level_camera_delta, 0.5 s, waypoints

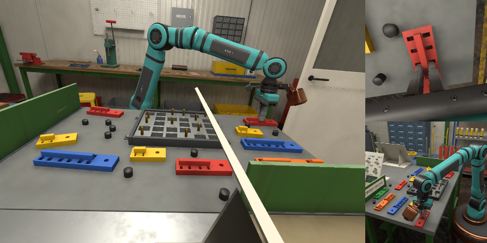R 384 270 737, 0 100 0, -7 0 100, 11. Camera 303, 3 39 92, 100 -7 0

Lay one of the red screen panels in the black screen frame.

R460432499500500500489
